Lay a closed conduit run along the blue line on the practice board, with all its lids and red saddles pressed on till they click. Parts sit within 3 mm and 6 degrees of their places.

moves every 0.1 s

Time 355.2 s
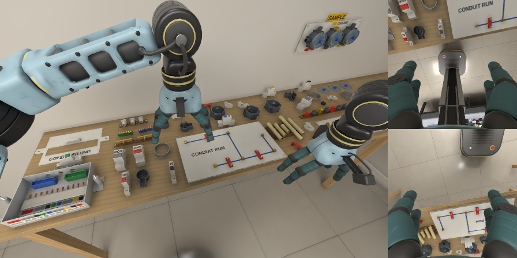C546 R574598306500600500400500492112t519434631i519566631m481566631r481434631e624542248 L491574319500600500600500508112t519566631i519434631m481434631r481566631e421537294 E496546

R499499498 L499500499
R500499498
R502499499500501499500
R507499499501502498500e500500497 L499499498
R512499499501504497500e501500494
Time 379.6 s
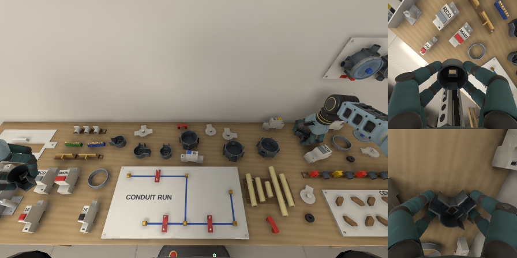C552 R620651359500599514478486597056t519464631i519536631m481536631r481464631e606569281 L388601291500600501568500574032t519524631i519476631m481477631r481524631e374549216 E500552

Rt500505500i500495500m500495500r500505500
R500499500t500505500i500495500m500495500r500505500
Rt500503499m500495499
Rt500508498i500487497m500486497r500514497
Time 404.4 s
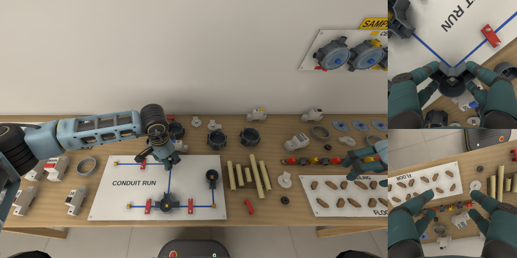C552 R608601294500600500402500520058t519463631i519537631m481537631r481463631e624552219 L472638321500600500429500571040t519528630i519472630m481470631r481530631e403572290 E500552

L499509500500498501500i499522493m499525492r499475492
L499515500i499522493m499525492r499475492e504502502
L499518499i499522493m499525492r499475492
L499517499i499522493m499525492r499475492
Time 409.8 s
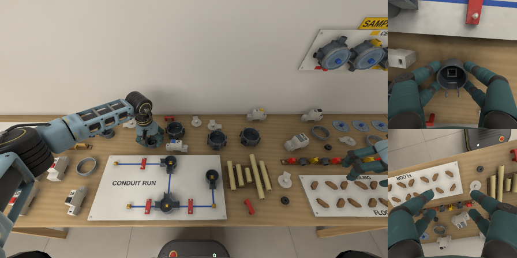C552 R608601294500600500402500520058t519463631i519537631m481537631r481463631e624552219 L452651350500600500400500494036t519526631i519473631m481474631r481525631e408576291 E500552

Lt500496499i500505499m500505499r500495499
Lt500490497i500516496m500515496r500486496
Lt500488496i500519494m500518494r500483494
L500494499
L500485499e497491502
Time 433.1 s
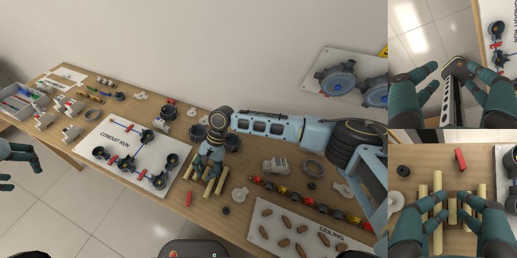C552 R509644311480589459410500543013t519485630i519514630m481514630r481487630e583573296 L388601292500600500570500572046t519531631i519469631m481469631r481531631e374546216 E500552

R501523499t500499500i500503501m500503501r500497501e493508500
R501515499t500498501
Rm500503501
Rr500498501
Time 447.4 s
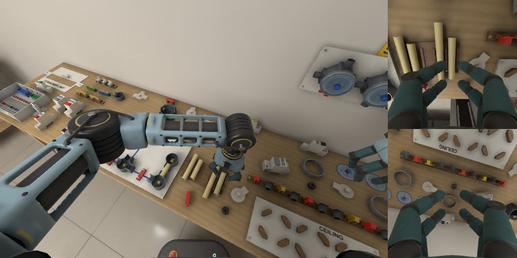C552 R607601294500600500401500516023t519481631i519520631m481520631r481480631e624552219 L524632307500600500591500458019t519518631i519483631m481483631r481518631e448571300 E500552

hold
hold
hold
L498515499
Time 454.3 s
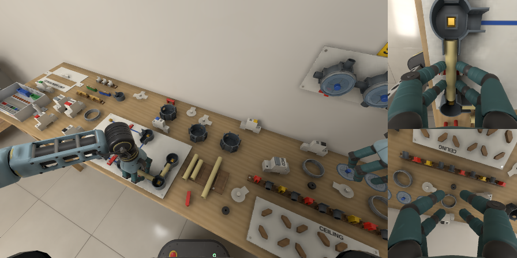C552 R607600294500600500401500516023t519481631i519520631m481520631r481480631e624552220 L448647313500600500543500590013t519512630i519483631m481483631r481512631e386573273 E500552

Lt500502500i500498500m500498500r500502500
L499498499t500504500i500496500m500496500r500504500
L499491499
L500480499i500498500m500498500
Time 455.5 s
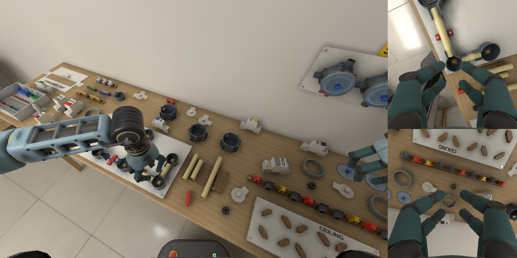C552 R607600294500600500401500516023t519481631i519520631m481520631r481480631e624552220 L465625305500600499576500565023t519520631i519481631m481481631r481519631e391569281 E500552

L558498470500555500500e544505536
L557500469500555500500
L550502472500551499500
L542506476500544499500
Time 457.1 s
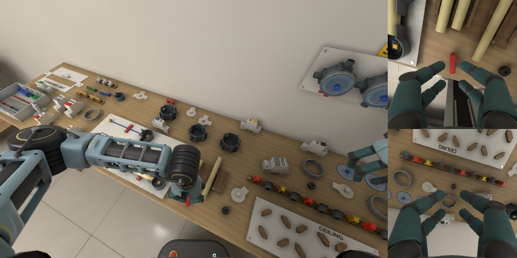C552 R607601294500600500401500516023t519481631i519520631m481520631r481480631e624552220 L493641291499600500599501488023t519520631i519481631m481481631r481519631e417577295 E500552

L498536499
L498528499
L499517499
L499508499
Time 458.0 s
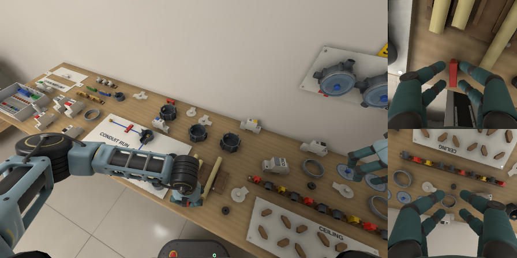C552 R607601294500600500401500516023t519481631i519520631m481520631r481480631e624552220 L493650291500600500599500488021t519519631i519481631m481482631r481518631e417582293 E500552

L500499500r500495500
Lt500496500i500505500m500504500r500495500
Li500505500r500495500
Lt500496500m500504500r500495500
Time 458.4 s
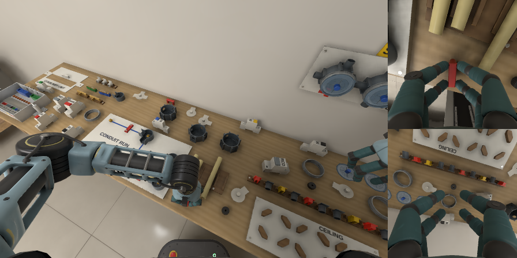C552 R607601294500600500401500516023t519481631i519520631m481520631r481480631e624552220 L493650291500600500599500488011t519514631i519487631m481486631r481513631e418582293 E500552

Lt500499500i500503499m500503499r500496499
Lt500493497i500512494m500512495r500488494
Lt500487494i500521489m500521490r500479489
Lt500486493i500523488m500523488r500477487
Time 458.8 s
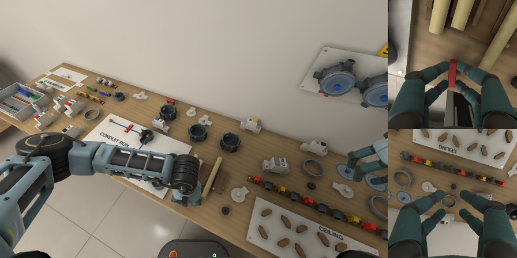C552 R607601294500600500401500516023t519481631i519520631m481520631r481480631e624552220 L493650291500600500599500488007t519512630i519489630m481487630r481511631e418582293 E500552

L499498499r500478488
L499491499
L499482499m500522489
L499474499
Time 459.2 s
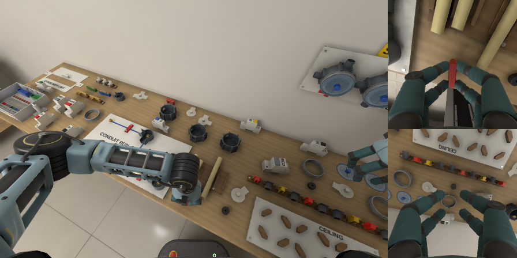C552 R607601294500600500401500516023t519481631i519520631m481520631r481480631e624552220 L493647291500600500599500488007t519512630i519489630m481487630r481511631e417581293 E500552

L497468500
L492460503
L484454507500501500500
L471455513500505500500
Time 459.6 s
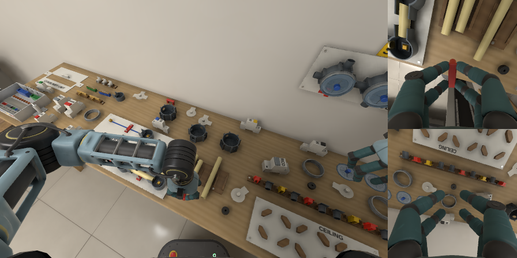C552 R607601294500600500401500516023t519481631i519520631m481520631r481480631e624552220 L490633292500600501599500487007t519512630i519489630m481487630r481511631e414575295 E500552

L457463519500509500500
L444476525499513500500
L436487529499514500500
L433496532499516500500
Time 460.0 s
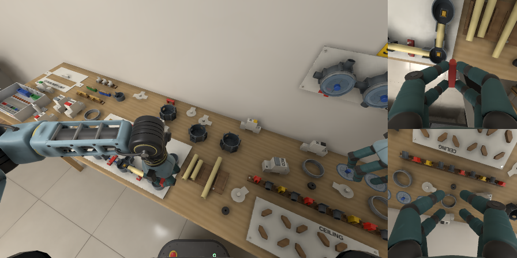C552 R607601294500600500401500516023t519481631i519520631m481520631r481480631e624552220 L472625301501600500596499473007t519512630i519489630m481487630r481511631e399567288 E500552

L433502532500516500500
L438511529500514501500
L446520525501511501500
L461529517
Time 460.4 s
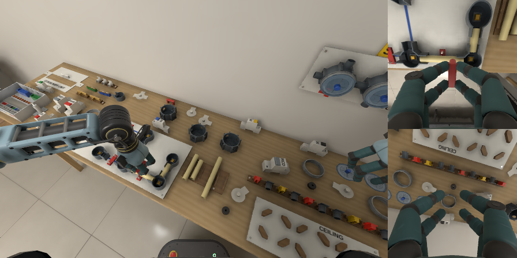C552 R607601294500600500401500516023t519481631i519520631m481520631r481480631e624552220 L452629311501600500591499459007t519512630i519489630m481487630r481511631e386563277 E500552

L476532511
L488525504
hold
hold
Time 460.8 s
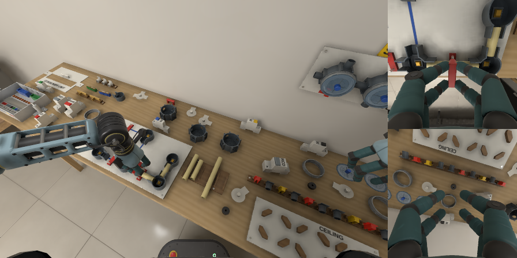C552 R607601294500600500401500516023t519481631i519520631m481520631r481480631e624552219 L448637313501600500591499458007t519512630i519489630m481487630r481511631e384565274 E500552

L499501499500501500500
hold
hold
hold
L501505499501498501500
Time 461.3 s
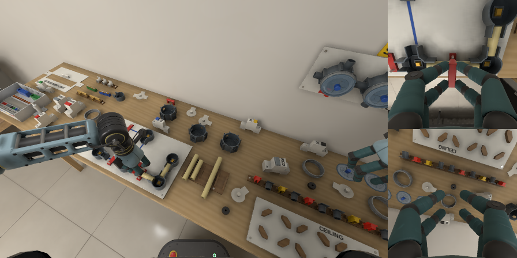C552 R607601294500600500401500516023t519481631i519520631m481520631r481480631e624552220 L448637313501600500590499457007t519512630i519489630m481487630r481511631e384565274 E500552

L501511498501497501500
L501516498501497501500
L500517498500498501500
L500516499
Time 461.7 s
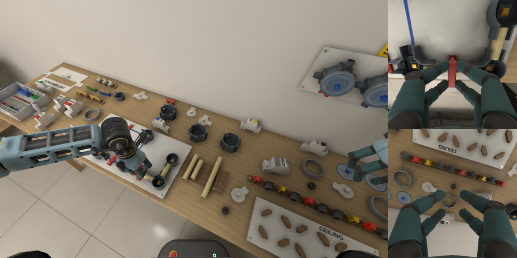C552 R607601294500600500401500516023t519481631i519520631m481520631r481480631e624552220 L448642313499600500591501460007t519512630i519489630m481487630r481511631e385567274 E500552

L499513499
L499509499
hold
hold
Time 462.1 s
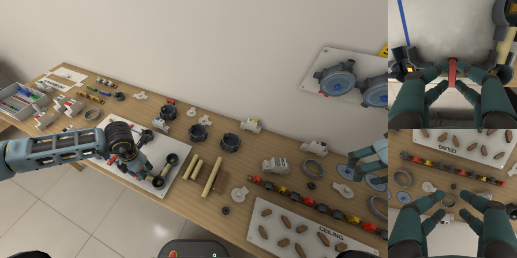C552 R607601294500600500401500516023t519481631i519520631m481520631r481480631e624552220 L448645313499600500592501460007t519512630i519489630m481487630r481511631e386569275 E500552

hold
Lt500494498i500512495m500512495r500489495
L500499499t500500501i500501500m500501500r500500499
Lt500502500i500498500m500498500r500502500
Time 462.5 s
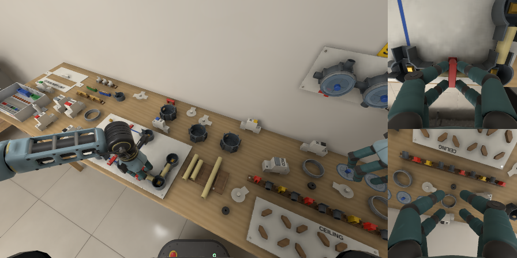C552 R607601294500600500401500516023t519481631i519520631m481520631r481480631e624552220 L448645313499600500592501460009t519513630i519488631m481487630r481512631e386569275 E500552

L499498499t500502500i500497500m500497500r500502500
L499493499500501499500
L498488500501503498500
L499489500i500498500r500503500
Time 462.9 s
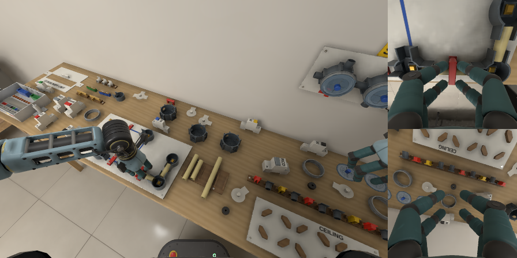C552 R607601294500600500401500516023t519481631i519520631m481520631r481480631e624552219 L448643313500600500591500458013t519515630i519485631m481484630r481514631e385568274 E500552

Lt500501500i500498500m500499500
Lt500502500i500498500r500503500
L499499499i500498500
hold
Lm500499500r500501500
Lt500497500i500504500m500504500r500495500
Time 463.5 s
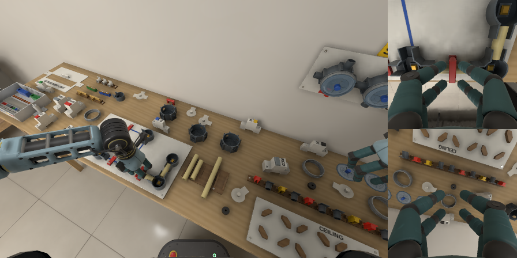C552 R607601294500600500401500516023t519481631i519520631m481520631r481480631e624552220 L448642313501600501590500457018t519517630i519483631m481483631r481517631e384567274 E500552

Lr500495500
Lt500497500i500504500
Lt500497500i500504500m500504500r500495500
Lt500497500i500504500m500504500r500495500
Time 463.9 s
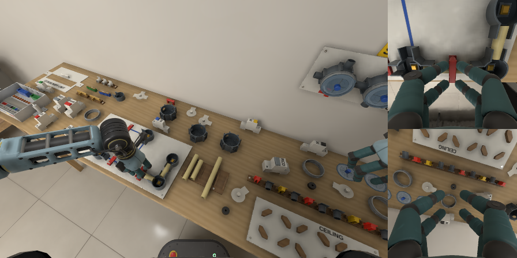C552 R607601294500600500401500516023t519481631i519520631m481520631r481480631e624552220 L448642313501600501590500457010t519513630i519487631m481487631r481512631e384567274 E500552

Lt500497500i500504500r500495500
Lt500497500i500504500m500504500r500495500
Lt500497500i500504500m500504500r500495500
Lt500497500i500504500
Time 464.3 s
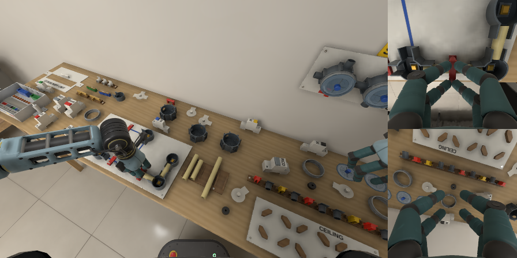C552 R607601294500600500401500516023t519481631i519520631m481520631r481480631e624552220 L448642313501600501590500457002t519510630i519492631m481492631r481506631e385567274 E500552

Lt500497500i500504500m500504500
L500502499t500496501m500504500
L500505499499500501500
L499508499t500495498i500509496m500509496r500489495
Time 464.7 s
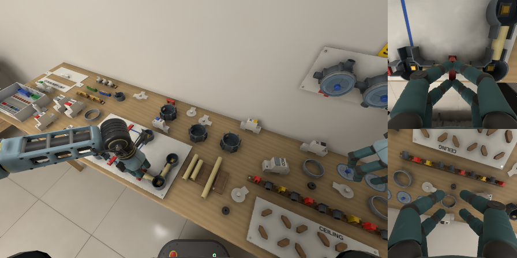C552 R607601294500600500401500516023t519481631i519520631m481520631r481480631e624552220 L448642313500600501590500457000t519507632i519493632m481493632r481506632e385567274 E500552

L499511499t500495497i500511495m500510495r500488495
L499513499t500495496i500512494m500511494r500487494
L498513499500500500500t500494497i500513494m500512494r500486494
L498514499i500514493m500514493r500485493
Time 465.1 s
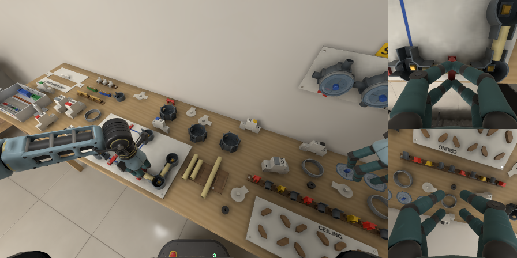C552 R607601294500600500401500516023t519481631i519520631m481520631r481480631e624552221 L448643314500600500591501458000t519506630i519493631m481493631r481505631e385568276 E500552

Lt500493497i500516493m500515493r500484493
L498512499t500492496i500517492m500516492r500483492
L498509499i500518491m500518491r500482491
L498506499t500491495i500519490m500519490r500481490
L498503499t500490495i500520489m500520490r500479489
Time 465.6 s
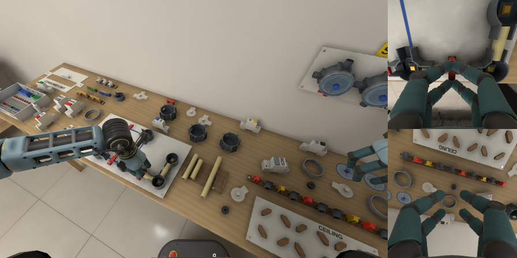C552 R607601294500600500401500516023t519481631i519520631m481520631r481480631e624552221 L448643313500600500591501458000t519505630i519493631m481493631r481505631e385568275 E500552

L498501499t500489494i500522488m500521488r500478488
Li500523488m500522488r500477487
Lt500488494i500524487m500523487r500476486
Lt500487493i500525485m500524486r500475485
Li500526484m500525485r500473484
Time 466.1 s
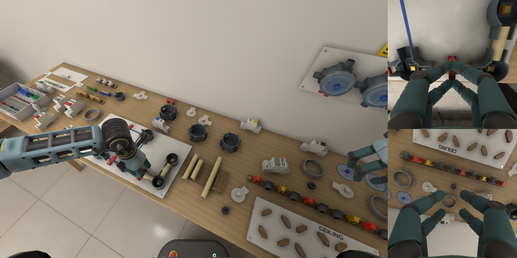C552 R607601294500600500401500516023t519481631i519520631m481520631r481480631e624552220 L448642313500600500591500458000t519505630i519494631m481493631r481505631e385568274 E500552

Lt500486492i500527483m500526484r500472483
L499499499
L499490499t500492495i500519489m500518489r500481489e498492501
L500479499t500504500i500502497m500502497r500498496
L505466500t500511502i500489500m500489500r500511500
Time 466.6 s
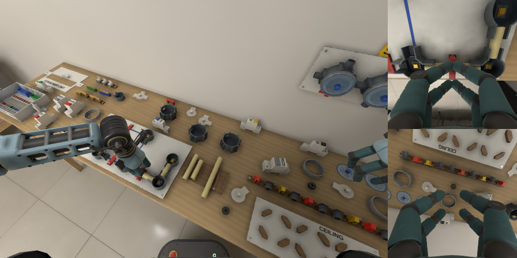C552 R607601294500600500401500516023t519481631i519520631m481520631r481480631e624552220 L448638313500600500591500458000t519508629i519495630m481493630r481506630e385566274 E500552

L514459501t500511502i500487501m500489501r500513501
L533461504r500510501
L552469508
L569481512i500498500
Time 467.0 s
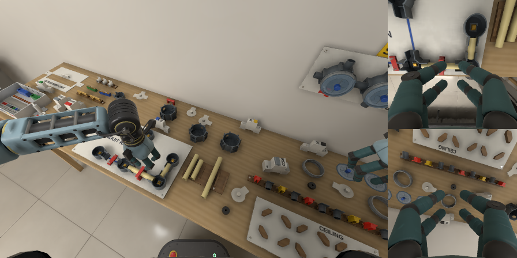C552 R607600294500600500401500516023t519481631i519520631m481520631r481480631e624552220 L460626315499600500591501458018t519517631i519483631m481483631r481517631e389563281 E500552

L578491513r500501500
L580499512
L576506511
L562516508
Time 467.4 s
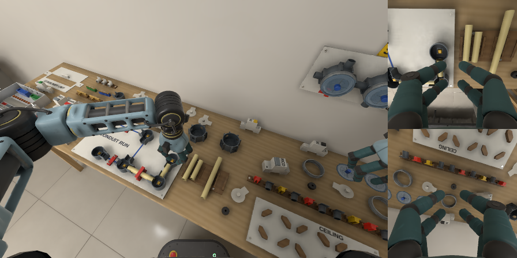C552 R607601294500600500401500516023t519481631i519520631m481520631r481480631e624552219 L483626319499600500591501458019t519518631i519483631m481483631r481517631e411566296 E500552

L545523506
L525519503
L510511501
hold
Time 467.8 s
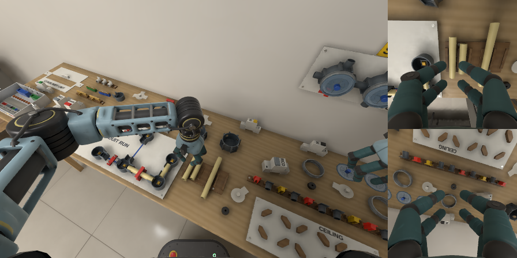C552 R607601294500600500401500516023t519481631i519520631m481520631r481480631e624552219 L495632321499600500591501458019t519518631i519483631m481483631r481517631e422570299 E500552

hold
hold
hold
L499516499
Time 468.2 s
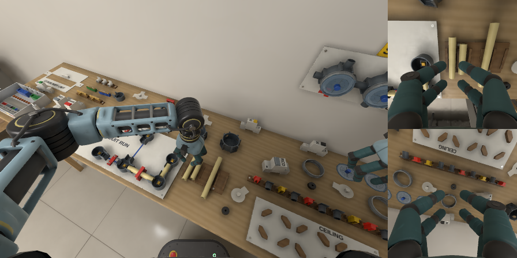C552 R607601294500600500401500516023t519481631i519520631m481520631r481480631e624552219 L495632321500600500591500458019t519518631i519483631m481483631r481517631e422570299 E500552

L498532499500500499500
L498542499
L498542499
L499536499
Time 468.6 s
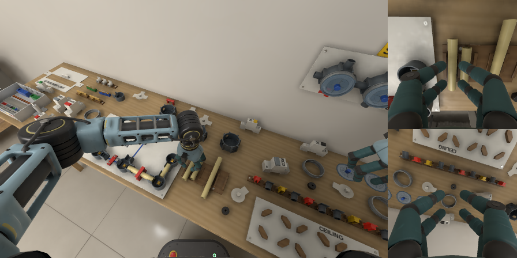C552 R607601294500600500401500516023t519481631i519520631m481520631r481480631e624552219 L495645321500600500591500458019t519518631i519483631m481483631r481517631e423575298 E500552

L499529499
L499518499
hold
hold
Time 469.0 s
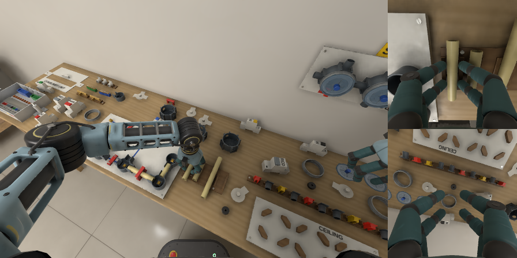C552 R607601294500600500401500516023t519481631i519520631m481520631r481480631e624552220 L495650321500600500591500458018t519517631i519483631m481483631r481517631e424578297 E500552

Lm500499500
hold
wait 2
Lt500495500i500504500m500504500r500496500
hold
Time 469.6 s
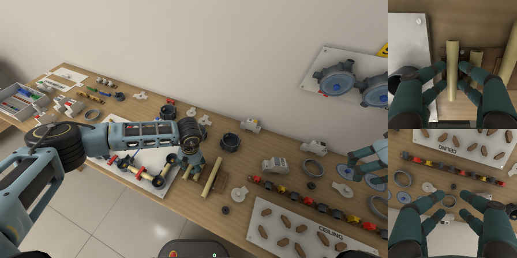C552 R607601294500600500401500516023t519481631i519520631m481520631r481480631e624552220 L495650321501600500591499458018t519517631i519483631m481483631r481517631e424578297 E500552

Lr500496500
L498504499t500499500i500501500m500501500r500499500
Lt500496498i500506498m500505498r500494498
Lt500493497i500511496m500510496r500490496
Lt500491497i500514495m500513495r500487495
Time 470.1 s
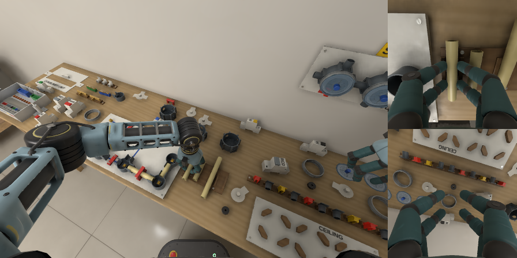C552 R607601294500600500401500516023t519481631i519520631m481520631r481480631e624552220 L495650321501600500591500458013t519514631i519485631m481485630r481514630e424578297 E500552

Li500513495
L499503499500501500500
L499501499t500493497
L498495499
L498485499
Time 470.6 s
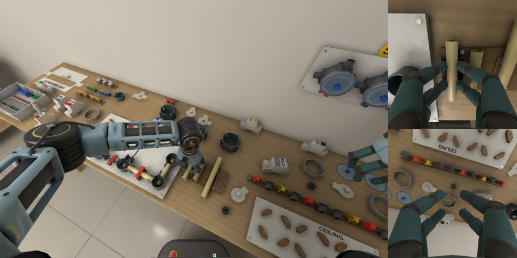C552 R607601294500600500401500516023t519481631i519520631m481520631r481480631e624552220 L495650321500600500590500457012t519513630i519485630m481486630r481514630e424577297 E500552

L498473499
L498464499
L492457501
L482450505
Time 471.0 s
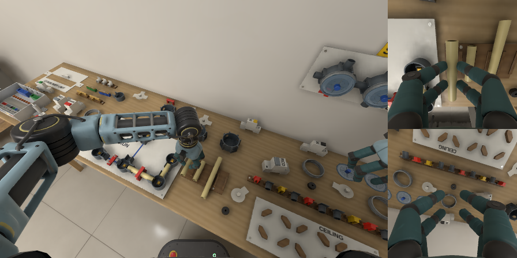C552 R607601294500600500401500516023t519481631i519520631m481520631r481480631e624552219 L493638321501600500590500457012t519514630i519485630m481486630r481514630e421573298 E500552

L466452510
L448461516
L434475520
L424487523
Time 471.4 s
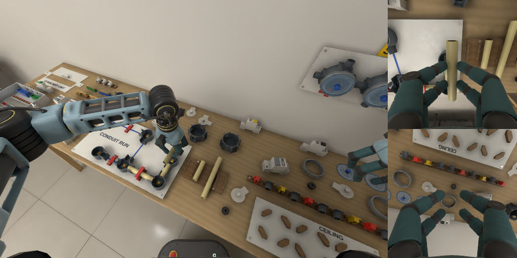C552 R607601294500600500401500516023t519481631i519520631m481520631r481480631e624552219 L477626327501600501590499457012t519514630i519485630m481486630r481514630e409566295 E500552

L421496525
L420500525
L424507524
L431517521
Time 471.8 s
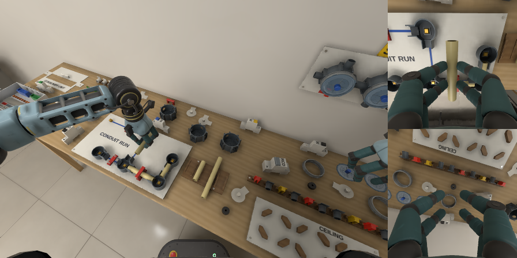C552 R607601294500600500401500516023t519481631i519520631m481520631r481480631e624552219 L454626335501600500590499457012t519514630i519485630m481486630r481514630e394563286 E500552

L445528516
L463537511
L479534506
L491522502
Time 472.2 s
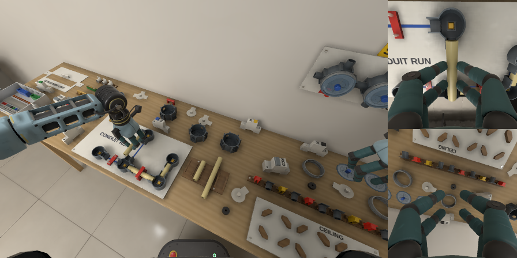C552 R607601294500600500401500516023t519481631i519520631m481520631r481480631e624552219 L439636339501600500590499457012t519514630i519485630m481486630r481514630e391566282 E500552

hold
hold
hold
hold
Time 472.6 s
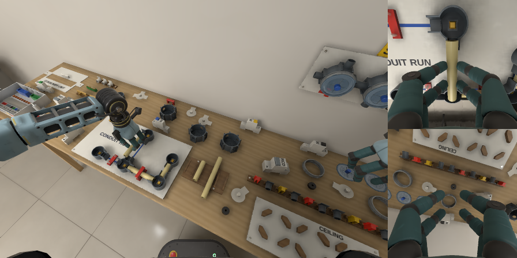C552 R607601294500600500401500516023t519481631i519520631m481520631r481480631e624552219 L438639339501600500590500457012t519514630i519485630m481486630r481514630e391567281 E500552

L500506499500500501500
L500512498
L500517498
L500518498
